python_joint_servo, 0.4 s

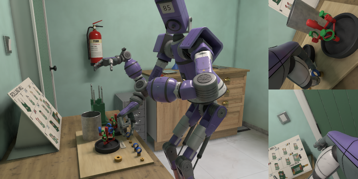R joints 47 5 25 130 40 -87 41, 528 -214 1079, 47 74 -49, 88 -45 16, 96, tips 15 -12 123, 21 106 124, 4 106 125, -13 107 122. L joints 65 56 -59 113 15 -83 46, 507 314 839, -1 47 -88, -100 -2 0, 7, tips 15 -31 124, 16 -63 125, 7 -44 71, -10 -40 63. Torso joints 427. Base. Camera 707 1115 1224, -28 -94 -22, -96 29 -3
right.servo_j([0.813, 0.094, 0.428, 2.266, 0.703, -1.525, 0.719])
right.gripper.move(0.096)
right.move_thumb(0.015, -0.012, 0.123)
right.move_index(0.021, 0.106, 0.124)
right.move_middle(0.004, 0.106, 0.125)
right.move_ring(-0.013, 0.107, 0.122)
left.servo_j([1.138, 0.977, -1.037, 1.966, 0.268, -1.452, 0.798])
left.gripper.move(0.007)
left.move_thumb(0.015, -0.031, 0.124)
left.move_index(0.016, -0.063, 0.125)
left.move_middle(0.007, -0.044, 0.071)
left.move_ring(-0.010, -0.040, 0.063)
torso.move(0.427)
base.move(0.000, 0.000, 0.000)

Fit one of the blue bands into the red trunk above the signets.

left.servo_j([1.147, 0.982, -1.029, 1.980, 0.281, -1.467, 0.790])
left.gripper.move(0.000)
left.move_thumb(0.016, -0.039, 0.122)
left.move_index(0.017, -0.055, 0.123)
left.move_middle(0.007, -0.044, 0.066)
left.move_ring(-0.010, -0.040, 0.060)
